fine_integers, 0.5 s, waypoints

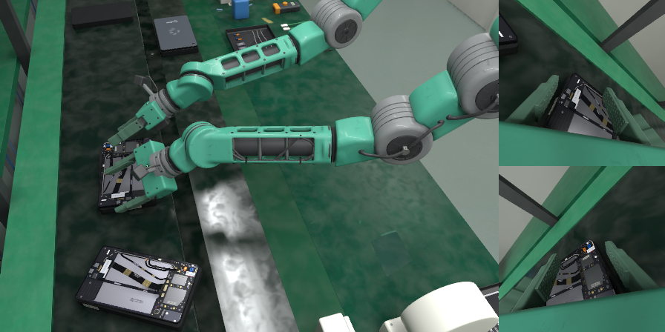R 722 -87 59, 86 12 -50, -13 -89 -43, 80. L 720 90 58, 85 -7 -53, 19 -88 43, 80. Base. Camera 533 718 781, -12 -67 -74, -99 17 1
72207,-8687,5900,-24263,4707,-13540,8024,72026,8980,5820,24562,5512,13355,7950,0,0,0

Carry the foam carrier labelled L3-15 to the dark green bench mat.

74274,-11164,17499,-20330,427,-17238,8000,70506,6208,16453,24212,10810,14651,8000,-2,-1,0
